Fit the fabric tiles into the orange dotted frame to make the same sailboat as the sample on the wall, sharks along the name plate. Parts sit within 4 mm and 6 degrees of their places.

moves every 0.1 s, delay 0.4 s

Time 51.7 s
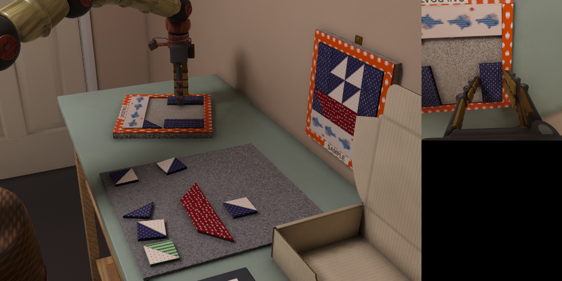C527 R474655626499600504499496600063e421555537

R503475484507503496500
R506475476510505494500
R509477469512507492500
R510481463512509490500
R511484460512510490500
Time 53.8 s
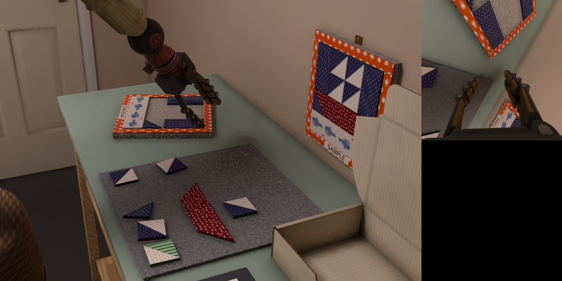C527 R497636551546582535544445571066e401510478

R515503445495513512500
R514504446494512514500
R513504449494512515500
R512505452494511515500
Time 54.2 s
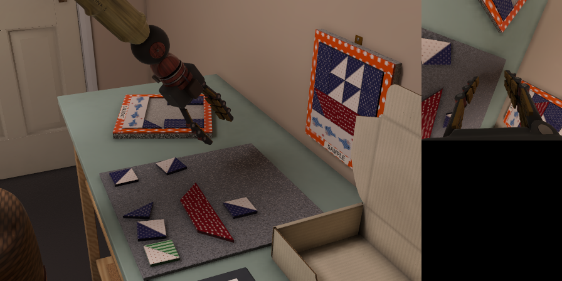C527 R503636529548584527559447561066e400509471

R511507456494511515500
R510508458494510516500
R509509463495509516500
R507512467496508515500
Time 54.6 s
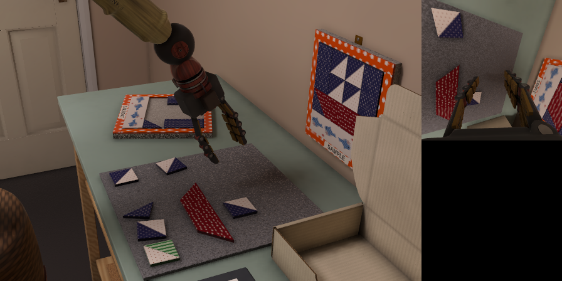C527 R509638507534593514577463552066e407509468

R506514474497506512500
R504515480497504509500
R502512489498502505500
R500509495499501502500
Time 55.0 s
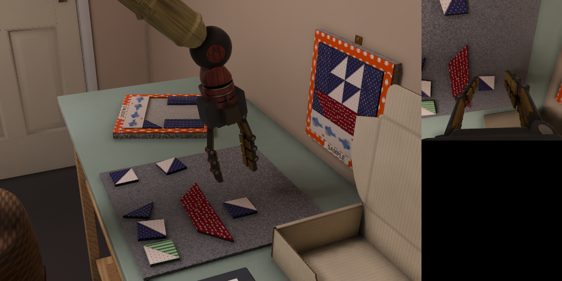C527 R513642491514599504589486542066e419513466

hold
R499500499
hold
hold
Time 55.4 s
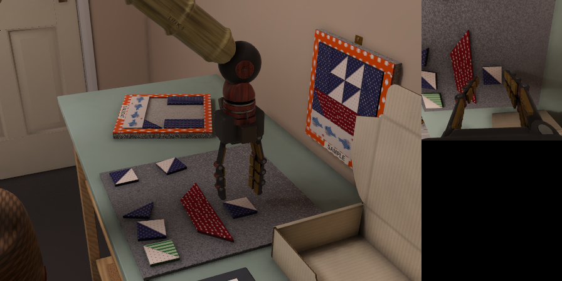C527 R515648483501600500593499537066e429519465

hold
hold
R499498500
R499499501
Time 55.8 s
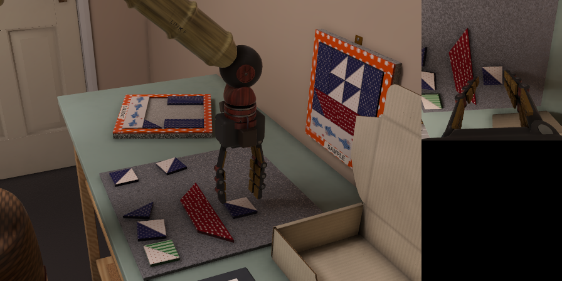C527 R515650482500600500593500536066e430519465

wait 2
R499498499
hold
R499502499
R501510498
R501515498
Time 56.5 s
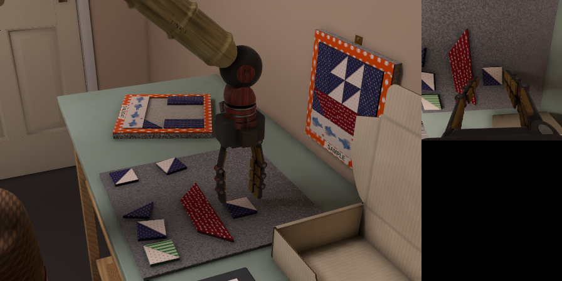C527 R515650482500600500593500537066e430519465

R501513499
R500507500
R499502500
R498500499
hold
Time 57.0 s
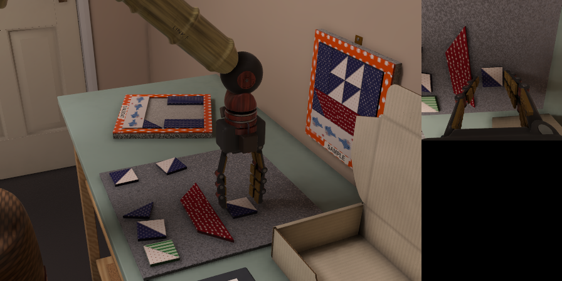C527 R516654482500600500593500536066e432521465

R499499499500500500484
hold
hold
hold
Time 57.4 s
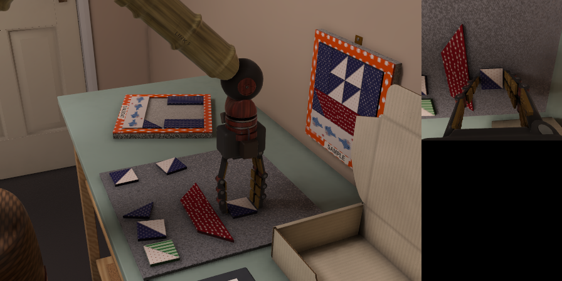C527 R516656482500600500593500536066e433522466

hold
hold
hold
R499498500500500500493
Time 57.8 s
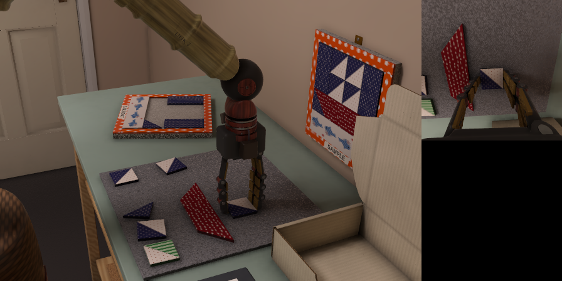C527 R516656482500600500593500536057e433522466

R499495500500500500490
R499490500
R498482503501498498500
R497475507501495495500
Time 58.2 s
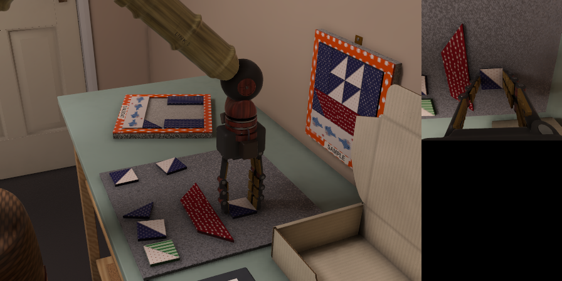C527 R516656482500600500593500536056e433522466

R497471513501492492500
R496472518501489490500
R495476522502487489500
R494480524502486488500
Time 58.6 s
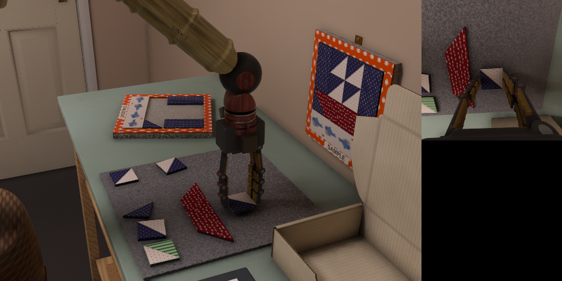C527 R516652483502600501592498538056e431521465

R494484525501485488500
R494486525501484488500
R494488526501484489500
R494489526500484489500
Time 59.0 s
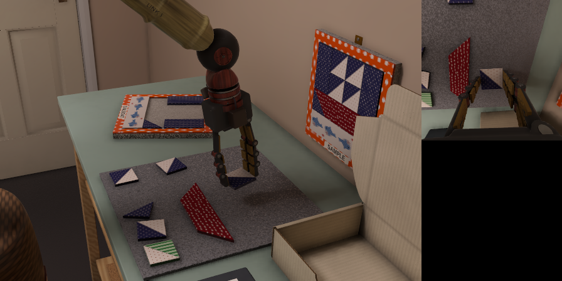C527 R514642491516599504584484552056e420514466

R494490527500484489500
R494491527500484489500
R493493527499484489500
R493493528499484489500
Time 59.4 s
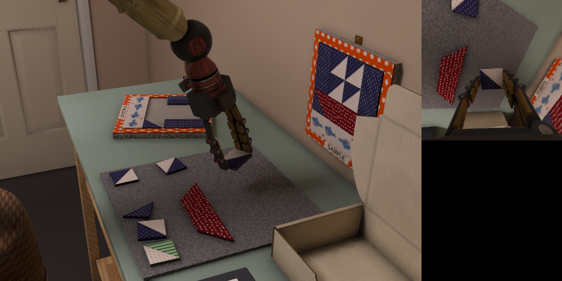C527 R512637502531594510566471569056e410509467

R492494529499484490500
R492494530498483490500
R492496530497483491500
R492496531496483493500
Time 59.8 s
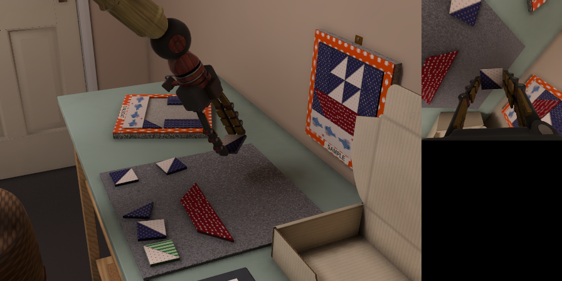C527 R509634513543589517542463583056e403508468

R492496532494482495500
R492496533494482495500
R492497533494482495500
R491498532494482496500
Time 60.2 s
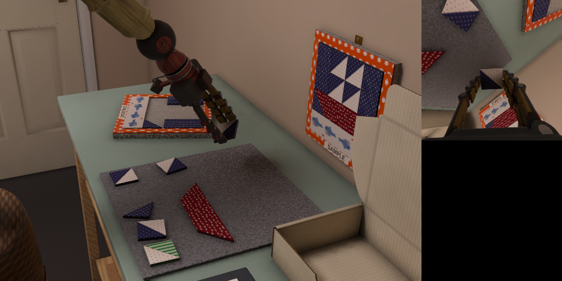C527 R506633526550583525516463591056e400508470

R491498532493482496500
R491497532494483495500
R491498533494483494500
R491498533494482494500
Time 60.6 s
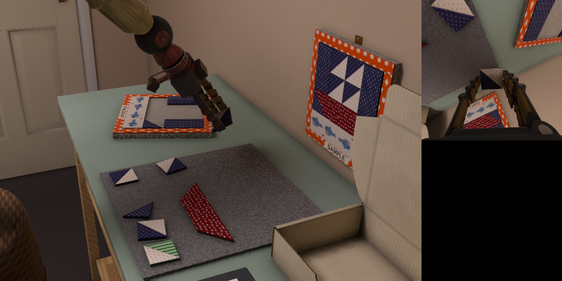C527 R503632540548582530489471595056e400509473

R491499532494482494500
R491499532494482494500
R491499532494483495500
R491499531493483496500
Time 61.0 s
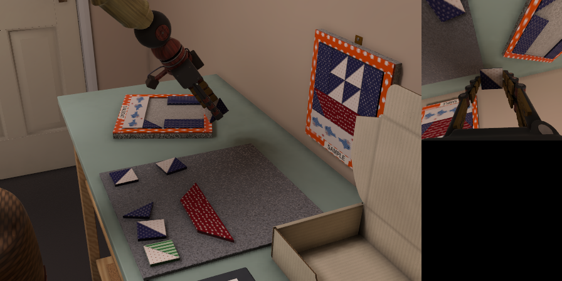C527 R500632552546582534467481592056e401510478

R492500531492483498500
R492500529490483499500
R492501529490484500500
R492501527490484501500
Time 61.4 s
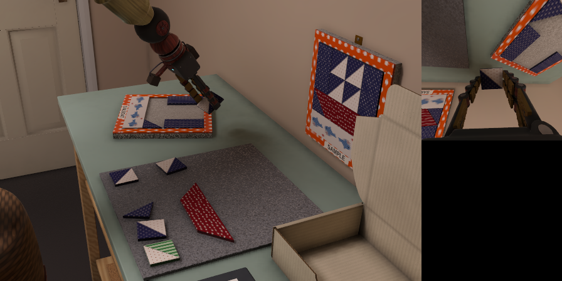C527 R496632568543582538440494580056e403512484

R492502527489484502500
R493503526489484502500
R493503526489485502507
R493504524489485503500
